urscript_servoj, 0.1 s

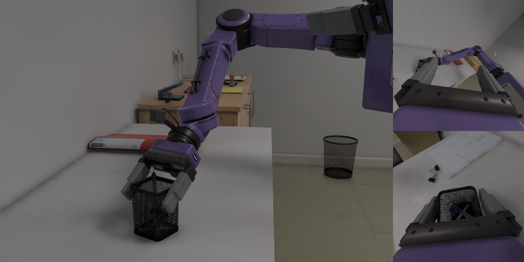R joints 101 58 49 100 18 22 74, 633 -269 809, 75 25 -62, 31 -95 0, 93. L joints 134 41 40 96 57 -71 116, 515 53 1149, -8 -99 -7, -91 4 42, 94. Torso joints 690. Camera 1019 423 1119, -57 -79 -22, -81 59 0
servoj([1.7574, 1.0105, 0.8507, 1.7498, 0.3165, 0.3772, 1.2937]) # right
rq_move(1) # right
servoj([2.3440, 0.7241, 0.6977, 1.6675, 0.9865, -1.2323, 2.0320]) # left
rq_move(0) # left
set_torso([0.690])

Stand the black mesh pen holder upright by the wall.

servoj([1.7606, 1.0100, 0.8483, 1.7499, 0.3208, 0.3765, 1.2920]) # right
rq_move(86) # right
